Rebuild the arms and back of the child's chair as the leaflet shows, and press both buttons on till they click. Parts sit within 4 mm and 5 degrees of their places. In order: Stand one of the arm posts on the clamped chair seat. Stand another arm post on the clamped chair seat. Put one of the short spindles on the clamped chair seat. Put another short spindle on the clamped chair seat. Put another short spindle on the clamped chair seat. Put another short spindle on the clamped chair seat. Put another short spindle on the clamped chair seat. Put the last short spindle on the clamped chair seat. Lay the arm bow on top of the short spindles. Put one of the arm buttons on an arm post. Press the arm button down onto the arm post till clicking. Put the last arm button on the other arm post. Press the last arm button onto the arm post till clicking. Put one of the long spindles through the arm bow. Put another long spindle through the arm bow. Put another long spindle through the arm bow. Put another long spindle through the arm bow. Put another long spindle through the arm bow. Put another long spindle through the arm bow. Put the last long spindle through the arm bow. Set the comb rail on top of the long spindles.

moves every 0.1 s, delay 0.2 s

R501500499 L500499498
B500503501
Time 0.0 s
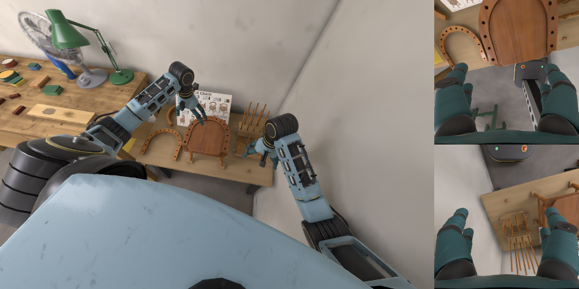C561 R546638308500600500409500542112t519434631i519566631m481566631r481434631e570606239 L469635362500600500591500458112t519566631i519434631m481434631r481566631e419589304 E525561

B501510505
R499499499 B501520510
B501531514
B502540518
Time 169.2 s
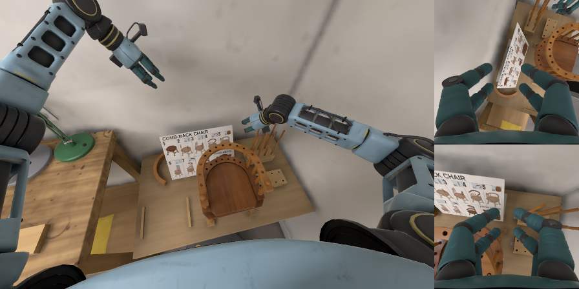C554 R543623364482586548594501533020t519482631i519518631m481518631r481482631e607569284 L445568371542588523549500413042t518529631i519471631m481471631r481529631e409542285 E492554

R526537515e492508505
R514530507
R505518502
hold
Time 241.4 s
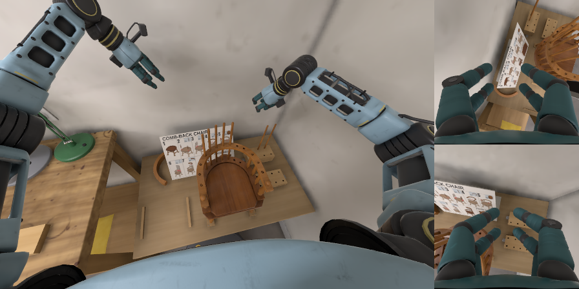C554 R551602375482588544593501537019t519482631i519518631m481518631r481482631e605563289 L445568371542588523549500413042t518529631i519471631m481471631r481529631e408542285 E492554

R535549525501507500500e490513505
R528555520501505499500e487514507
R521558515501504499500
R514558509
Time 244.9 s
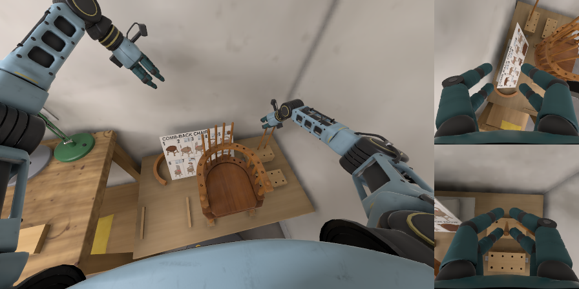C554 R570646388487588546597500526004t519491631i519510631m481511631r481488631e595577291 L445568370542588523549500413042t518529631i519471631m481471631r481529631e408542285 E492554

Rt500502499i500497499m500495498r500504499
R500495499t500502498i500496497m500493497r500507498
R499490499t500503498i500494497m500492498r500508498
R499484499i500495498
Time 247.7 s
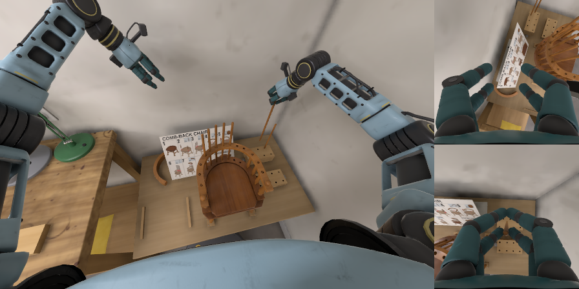C554 R563595382487587547596500527000t519494631i519507631m481510632r481488632e605560289 L445568370542588523549500413042t518529631i519471631m481471631r481529631e408542285 E492554

R461452464
R459455462499498500500
R458456461499498500500
R457457461499497500500
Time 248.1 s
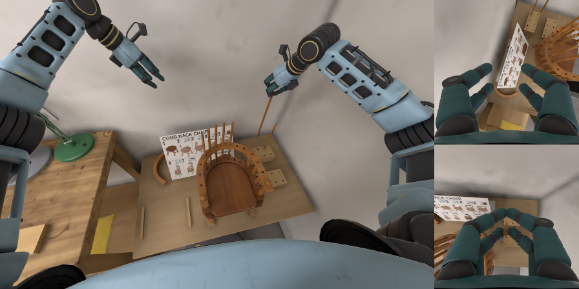C554 R551579372487587547596499528000t519494630i519507630m481510632r481488632e605555290 L445568370542588523549500413042t518529631i519471631m481471631r481529631e409542285 E492554

R458457461
R459458462499498500500
R461460464499498500500
R464464467e479481515
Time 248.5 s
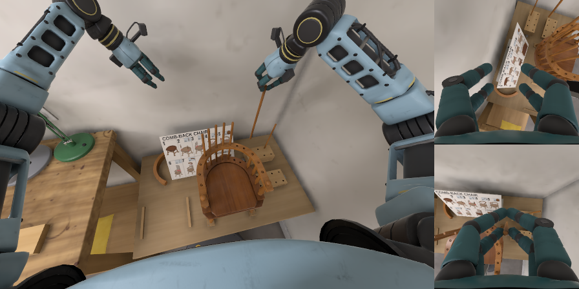C554 R538565360486587546595500530000t519494630i519507630m481510632r481488632e601550295 L445568371542588523549500413042t518529631i519471631m481471631r481529631e409542285 E492554

R469470471500498500500e480482513
R475483476
R481496481
R488507487
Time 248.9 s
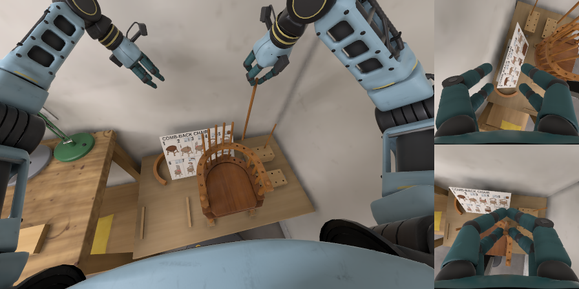C554 R526553350485587546595499532000t519494630i519507630m481510632r481488632e595545299 L445568371542588523549500413042t518529631i519471631m481471631r481529631e409542285 E492554

R494511493
hold
R499504498
hold
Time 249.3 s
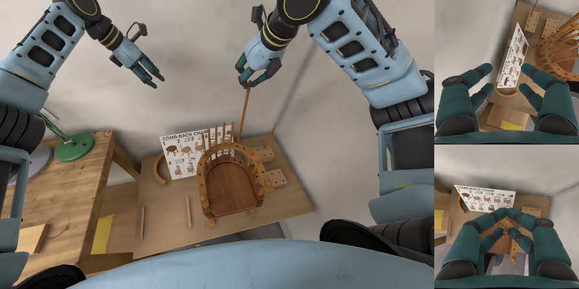C554 R522555346485587546595499533000t519494630i519507630m481510632r481488632e594546300 L445568371542588523549500413042t518529631i519471631m481471631r481529631e409542285 E492554

hold
hold
hold
hold
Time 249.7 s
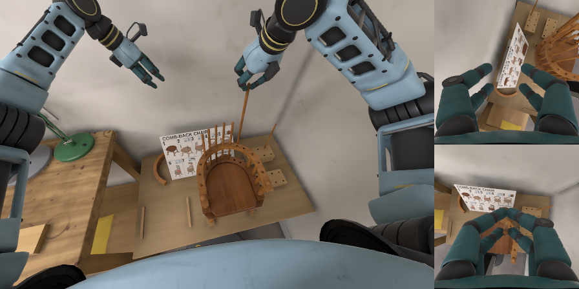C554 R522556346485587546595499533000t519494630i519507630m481510632r481488632e594546300 L445568371542588523549500413042t518529631i519471631m481471631r481529631e409542285 E492554

R501500499
hold
R501500499
hold
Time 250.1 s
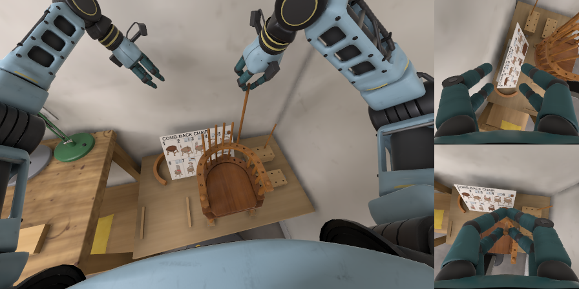C554 R522556346485587546594500533000t519494630i519507630m481510632r481488632e594546300 L445568371542588523549500413042t518529631i519471631m481471631r481529631e409542285 E492554

hold
R500501497
R500502496
R500502496
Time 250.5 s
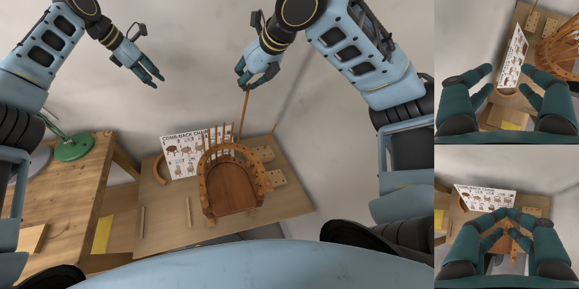C554 R522556346484587546594500533000t519494630i519507630m481510632r481488632e594546300 L445568371542588523549500413042t518529631i519471631m481471631r481529631e409542285 E492554

hold
hold
hold
R499502499
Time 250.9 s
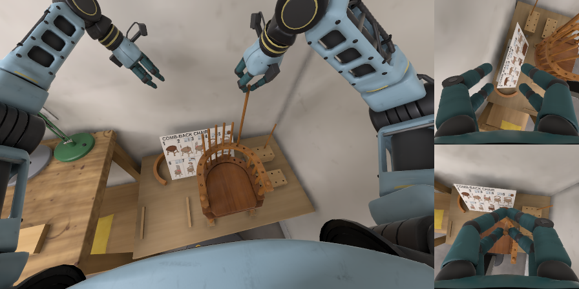C554 R522557345485587546595500533000t519494630i519507630m481510632r481488632e594547299 L445568371542588523549500413042t518529631i519471631m481471631r481529631e409542285 E492554

R498504499
R499506499
R499506499
R500505499
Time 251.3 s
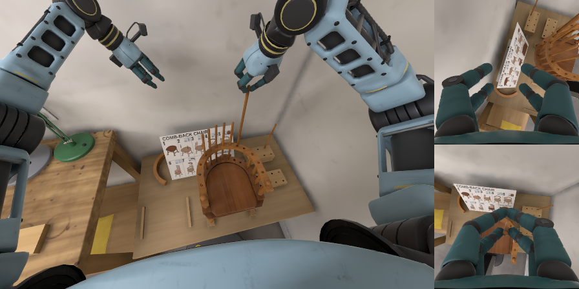C554 R522558345485587546595500533000t519494630i519507630m481510632r481488632e594547300 L445568371542588523549500413042t518529631i519471631m481471631r481529631e409542285 E492554

hold
hold
hold
hold
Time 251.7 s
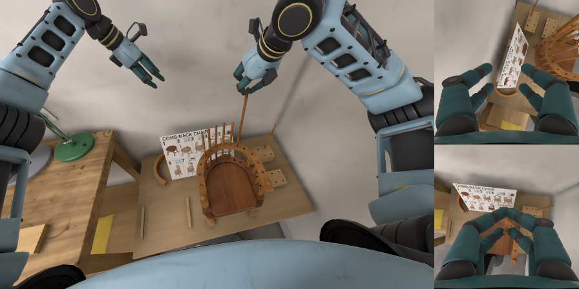C554 R522559345485587546594500533000t519494630i519507630m481510632r481488632e594548299 L445568371542588523549500413042t518529631i519471631m481471631r481529631e409542285 E492554

R501507499
R501517499
R501531499
R501542498
R501551498
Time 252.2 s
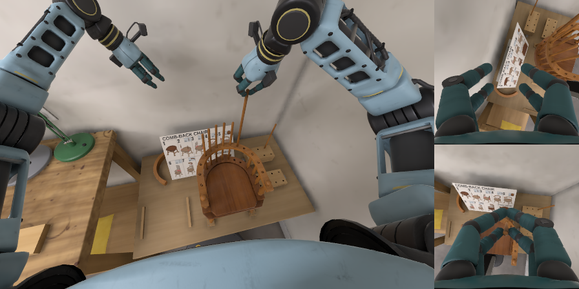C554 R522563346485587546595500533000t519494630i519507630m481510632r481488632e596550299 L445568371542588523549500413042t518529631i519471631m481471631r481529631e409542285 E492554

R501555498
R501552498
R501546498e509515491
R501538498
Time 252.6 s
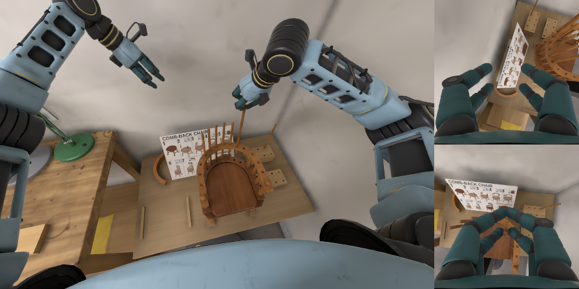C554 R522579346485587546595499533000t519494630i519507630m481510632r481488632e599557295 L445568371542588523549500413042t518529631i519471631m481471631r481529631e409542285 E492554

R500532498
R500526498
R500521498i500497499
R500513498
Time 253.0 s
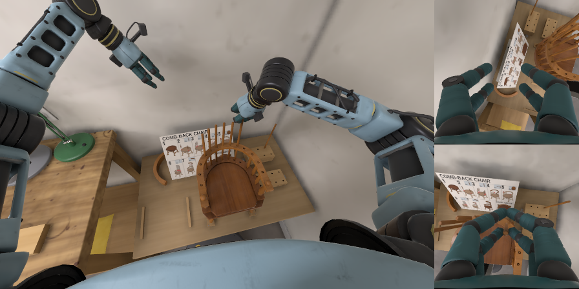C554 R523592346485587546595499533000t519494630i519507630m481510632r481488632e601561293 L445568371542588523549500413042t518529631i519471631m481471631r481529631e409542285 E492554

R500507498
hold
hold
hold
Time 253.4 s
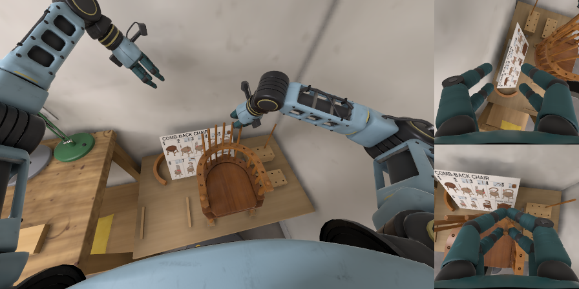C554 R523596345485587546595499533000t519494630i519507630m481510632r481488632e601562293 L445568371542588523549500413042t518529631i519471631m481471631r481529631e409542285 E492554

Rt500498500i500500499m500497498r500504498
Rt500491500i500507500m500503499r500498499
Rt500487501i500512501m500508500r500494500
Rm500508500r500494500
hold
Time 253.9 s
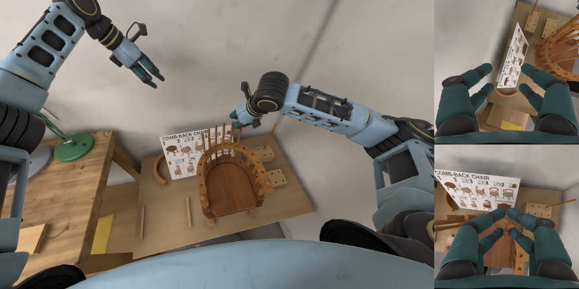C554 R523597345485587546594499533009t519487631i519512630m481512631r481486631e601562293 L445568371542588523549500413042t518529631i519471631m481471631r481529631e409542285 E492554

Rt500498500i500503500m500503500
hold
Rt500501500i500499500
Ri500499500
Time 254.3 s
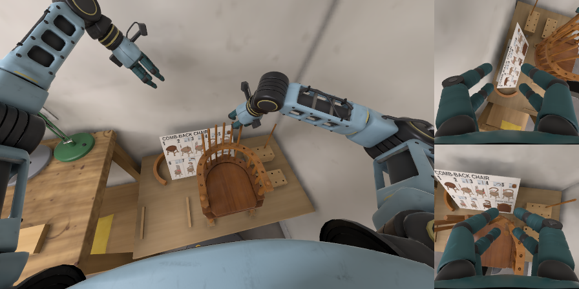C554 R523597345485587546594499533022t519481631i519519631m481518631r481482631e601562293 L445568371542588523549500413042t518529631i519471631m481471631r481529631e409542285 E492554

R500497499
R500489499
R502480500
R510474507
R521475515
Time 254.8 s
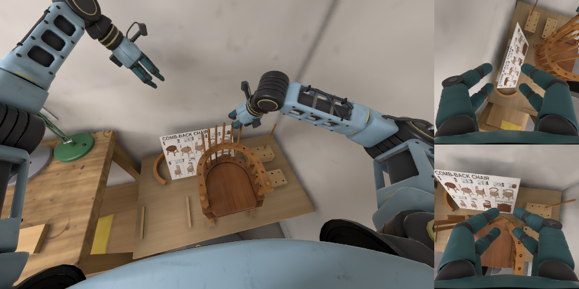C554 R523595345485587546594499533020t519482631i519518631m481518631r481482631e601561293 L445568371542588523549500413042t518529631i519471631m481471631r481529631e409542285 E492554

R534487526499500501500
R545502533
R551514538
R553519539e515500484
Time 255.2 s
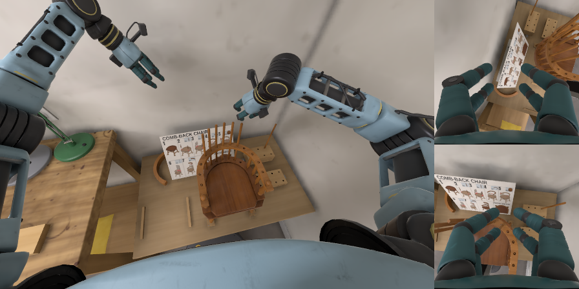C554 R530588351484588545594500533020t519482631i519518631m481518631r481482631e605559290 L445568371542588523549500413042t518529631i519471631m481471631r481529631e409542285 E492554

R553521540501501500500e511499488
R553521539
R553521539
R553522539
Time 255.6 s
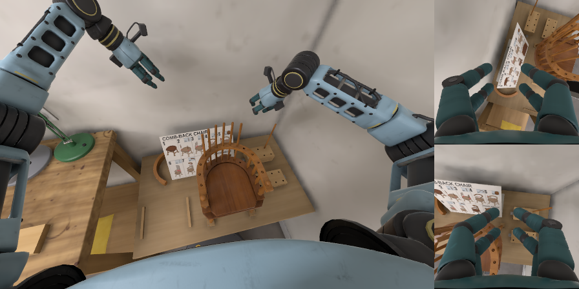C554 R547595364484588545594501533020t519482631i519518631m481518631r481482631e609559285 L445568371542588523549500413042t518529631i519471631m481471631r481529631e408542285 E492554

R552525539
R550530537
R546537534501501499500
R541544530
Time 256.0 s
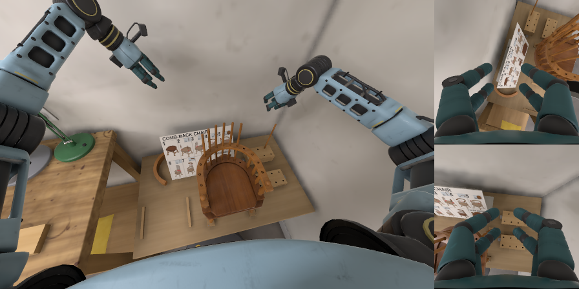C554 R564603378483588545595501532020t519482631i519518631m481518631r481482631e609561285 L445568371542588523549500413042t518529631i519471631m481471631r481529631e408542285 E492554

R535552525
R527558520
R519561513
R511559508
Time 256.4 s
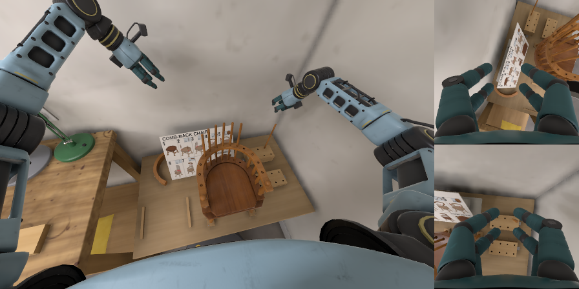C554 R577617388484588545595501532020t519482631i519518631m481518631r481482631e604566289 L445568370542588523549500413042t518529631i519471631m481471631r481529631e408542285 E492554

R505549503e482516509
R501537500
R499521498
R499510498
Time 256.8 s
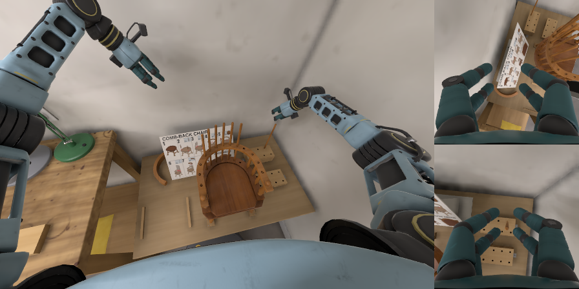C554 R581635391484588545595501532020t519482631i519518631m481518631r481482631e598572291 L445568370542588523549500413042t518529631i519471631m481471631r481529631e408542285 E492554

R499503498
hold
hold
hold
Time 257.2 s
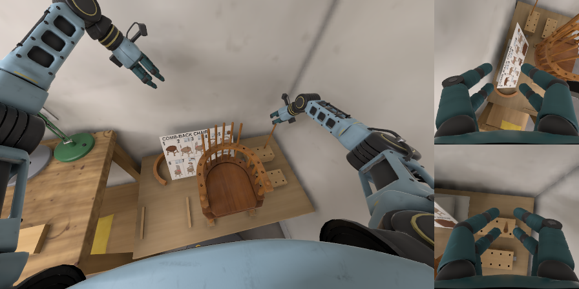C554 R582639391484588546595500532020t519482631i519518631m481518631r481482631e598573291 L445568370542588523549500413042t518529631i519471631m481471631r481529631e408542285 E492554

hold
hold
R498498498
hold
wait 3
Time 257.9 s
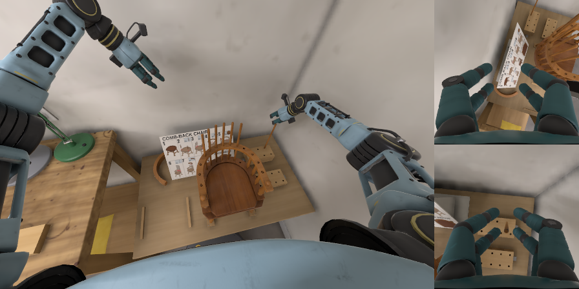C554 R581639391485588546595500532020t519482631i519518631m481518631r481482631e598573291 L445568370542588523549500413042t518529631i519471631m481471631r481529631e408542285 E492554

R499505498499501500500
R499511498
R499516498
R500516498
R499511498
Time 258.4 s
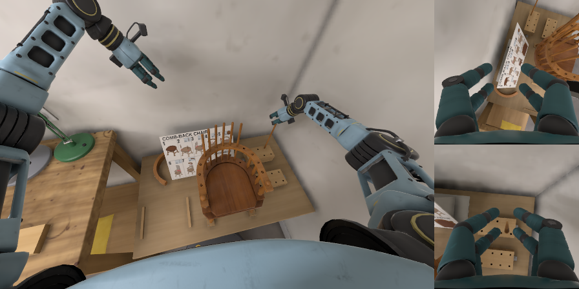C554 R581642391485588545595501531020t519482631i519518631m481518631r481482631e596574292 L445568370542588523549500413042t518529631i519471631m481471631r481529631e408542285 E492554

hold
hold
Rt500506500i500495500m500494500r500505500
hold
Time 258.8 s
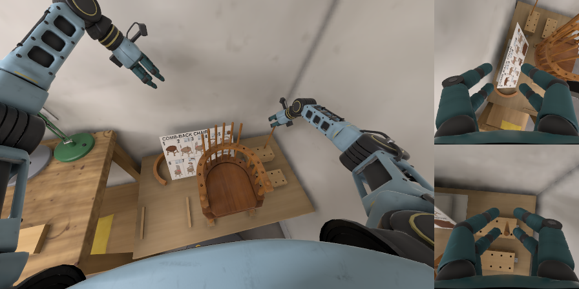C554 R581645391485588545595501531020t519482631i519518631m481518631r481482631e595575292 L445568370542588523549500413042t518529631i519471631m481471631r481529631e408542285 E492554

Rt500506500i500495500m500494500r500505500
Rt500506500i500495500m500494500r500505500
Rt500506500i500495500m500494500r500505500
Rt500506500i500495500m500494500r500505500
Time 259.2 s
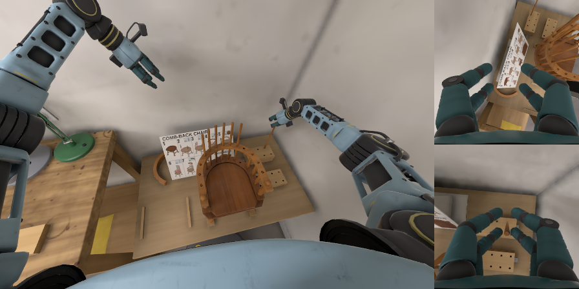C554 R581646391485588545595501531010t519487631i519514631m481513631r481486631e595575292 L445568370542588523549500413042t518529631i519471631m481471631r481529631e408542285 E492554

Rt500505500i500495500m500499500r500501500
Ri500495500m500500499r500500499
R500498499t500502499i500498499m500494498r500505498
R499495499t500503498i500495498m500491497r500509497
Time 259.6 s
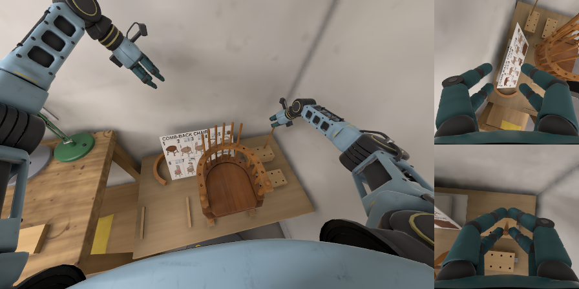C554 R581645391485588545595501531000t519494632i519509631m481511632r481488632e595575292 L445568370542588523549500413042t518529631i519471631m481471631r481529631e408542285 E492554

R499490499i500496497m500491497
R499484498
R500479498i500496498
R500470498
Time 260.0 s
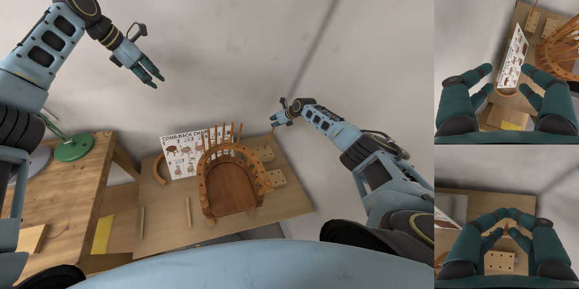C554 R581644391485588545595501531000t519495631i519508631m481510632r481488632e596574292 L445568370542588523549500413042t518529631i519471631m481471631r481529631e408542285 E492554

R499462499
R500462499
R499469498
R499480498
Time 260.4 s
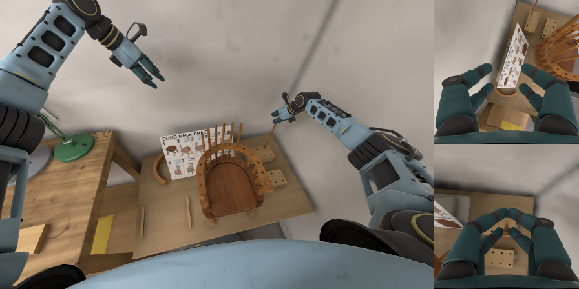C554 R581634391485588545595500531000t519495631i519508631m481510632r481488632e599571291 L445568370542588523549500413042t518529631i519471631m481471631r481529631e408542285 E492554

hold
hold
hold
hold
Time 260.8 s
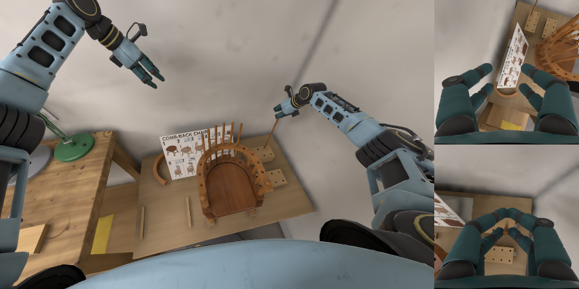C554 R581628391485588545595500531000t519495631i519508631m481510632r481488632e601569290 L445568370542588523549500413042t518529631i519471631m481471631r481529631e408542285 E492554

hold
hold
R499489498
R499476498i500496498
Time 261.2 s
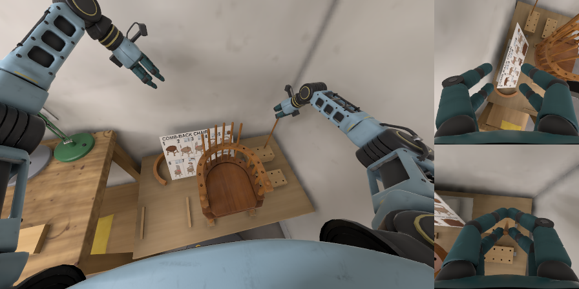C554 R581628391485588545595501531000t519495631i519508631m481510632r481488632e601569290 L445568370542588523549500413042t518529631i519471631m481471631r481529631e408542285 E492554

R497459496e508483498
R493446493500501500500
R489438488t500502499
R484434484500502500500i500497499
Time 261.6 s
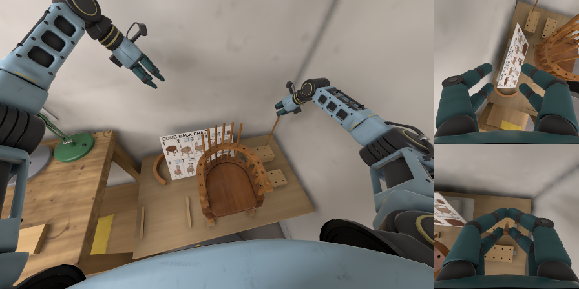C554 R581620390485588545595500531000t519495631i519508630m481510632r481488632e603565289 L445568370542588523549500413042t518529631i519471631m481471631r481529631e408542285 E492554

R478434478500503500500
R473437474500504500500
R468441469500504500500
R463446465499504500500
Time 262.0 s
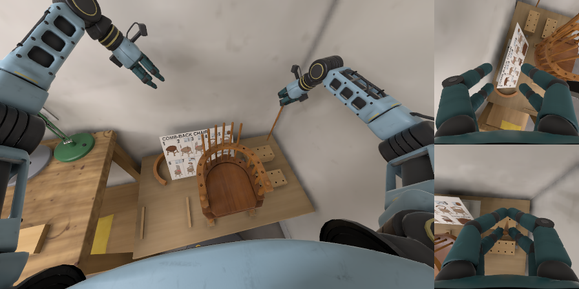C554 R576599386486588546596500528000t519495631i519508631m481510632r481488632e608559287 L445568370542588523549500413042t518529631i519471631m481471631r481529631e408542285 E492554

R460450461499505500500
R457454459499505500500
R456457458499506500500e496487506
R456458457500506500500
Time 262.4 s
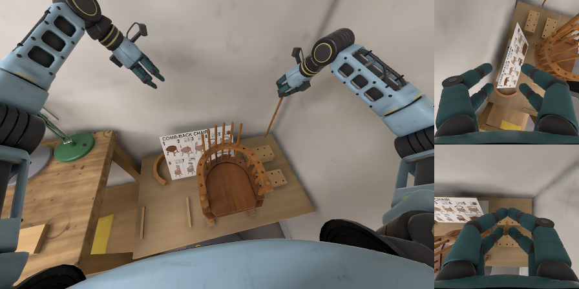C554 R564582375489588547597500523000t519495631i519508631m481510632r481488632e609554286 L445568371542588523549500413042t518529631i519471631m481471631r481529631e408542285 E492554

R455458457499506500500
R455458457499505500500
R456459458499505500500
R458461460499505500500
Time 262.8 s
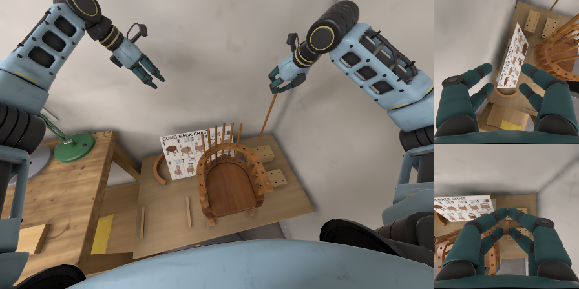C554 R550568361492587548599500516000t519495631i519508631m481510632r481488632e606550290 L445568371542588523549500413042t518529631i519471631m481471631r481529631e408542285 E492554

R462465463500505500500
R466470467500504500500e478478516
R472483473500503500500e484478510
R478496478499503500500
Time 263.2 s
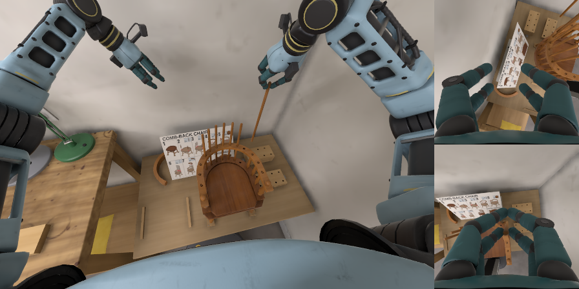C554 R538557350495587548599500511000t519495631i519508631m481510632r481488632e601547294 L445568371542588523549500413042t518529631i519471631m481471631r481529631e409542285 E492554

R487506486
R493510492
R498509496
hold
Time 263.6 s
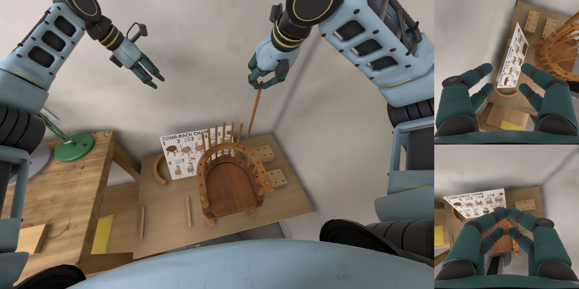C554 R530554343497588548600500507000t519495631i519508631m481510632r481488632e597542297 L445568371542588523549500413042t518529631i519471631m481471631r481529631e409542285 E492554

hold
hold
hold
hold
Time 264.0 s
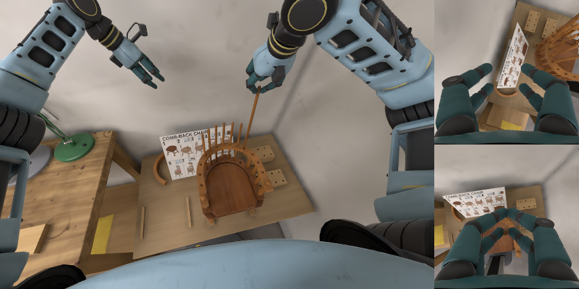C554 R530556342496588548600500507000t519495631i519508631m481510632r481488632e597542297 L445568371542588523549500413042t518529631i519471631m481471631r481529631e409542285 E492554

hold
R500500499
hold
R500500499
